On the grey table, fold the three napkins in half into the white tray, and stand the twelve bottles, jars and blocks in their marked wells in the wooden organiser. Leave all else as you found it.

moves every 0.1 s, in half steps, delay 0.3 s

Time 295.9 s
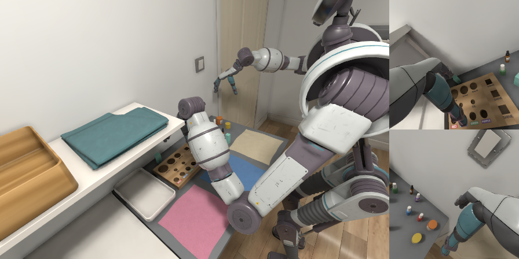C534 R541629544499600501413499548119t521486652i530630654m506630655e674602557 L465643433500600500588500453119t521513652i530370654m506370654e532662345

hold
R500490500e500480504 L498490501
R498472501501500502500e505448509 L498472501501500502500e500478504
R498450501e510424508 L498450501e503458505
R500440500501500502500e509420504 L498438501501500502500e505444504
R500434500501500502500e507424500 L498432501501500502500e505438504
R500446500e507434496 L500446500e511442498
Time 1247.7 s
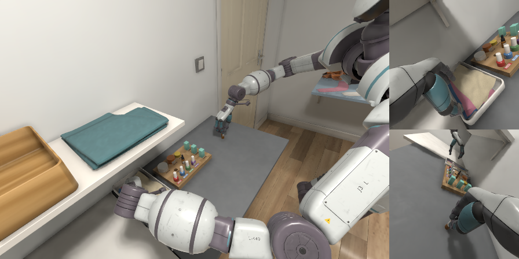C534 R530673494496600497416495446004t522546653i530569655m506572655e652605565 L425668370490598518550520416074t521490653i530395655m505395654e547624302

R472434477
R451440462
R437456452
R433470449500502500500
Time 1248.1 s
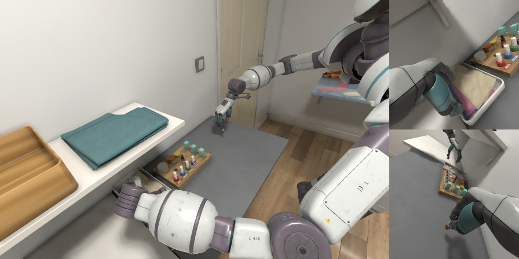C534 R528659492495600497416494447004t522546653i530569655m506572655e649602566 L425667370490598518550520416074t521490653i530395655m505395654e547624302

R434478447e419520468
R433480445500502500500e418518466
R429482443501502502500i500496498m500496498e415520461
R430490440t500507498e416524455
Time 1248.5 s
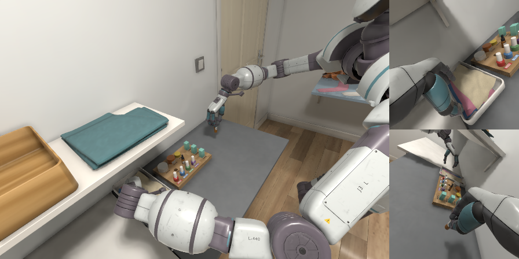C534 R514652481496600497415495447004t522546653i530569655m506572655e633607560 L425668370490598518550520416074t521490653i530395655m505395654e547624302

R427490439501502502500e417518453
R427492439501504502500e419514449
R428496441t500508498i500496499e422512447
R428496444501502502500e425510447
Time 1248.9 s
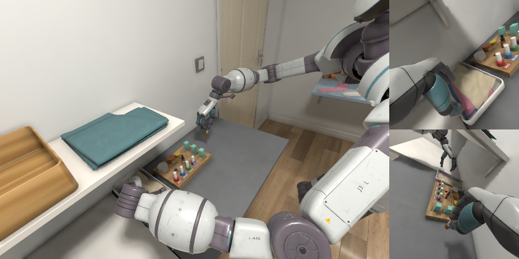C534 R499649469496600497415495448004t522546653i530568654m506572655e615611551 L425667370490598518550520416074t521490653i530395655m505395654e547624302

R425498447501504502500e427508446
R425500447m500496498e429506443
R426496445e433500441
R431498442498502501500
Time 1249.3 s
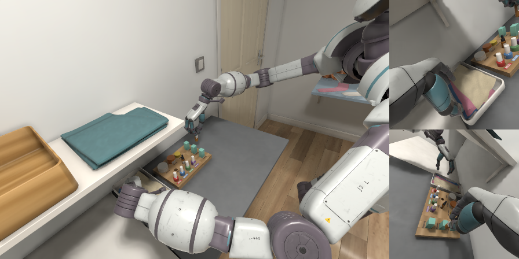C534 R484649457496600498413495450004t522546653i530568655m506572655e598613539 L425668370490598518550520416074t521490653i530395655m505395654e547624302

R436500438499504503500
R438502435501504502500
R441508428501504502500
R447516425
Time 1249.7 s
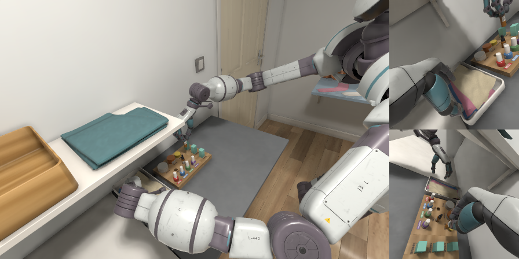C534 R469648444496600497413495452003t522546653i530568655m505572654e584613526 L425668370490598518550520416074t521490653i530395655m505395654e547624302

R460530428e462506439
R476542438501502502500
R491556459
R502566477
